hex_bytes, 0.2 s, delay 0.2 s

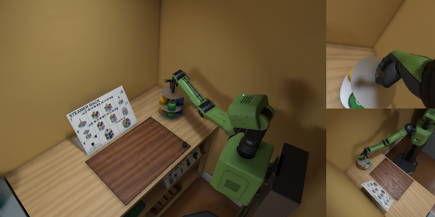R 115 1041 1295, 0 100 0, -7 0 100, 16, tips 15 32 123, 24 61 125, 6 64 125, -10 43 56. Base. Camera 1259, 3 69 73, 100 -4 0

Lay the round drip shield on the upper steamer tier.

8137F2837800800800FE0800800800800800800800800800800800800800800800
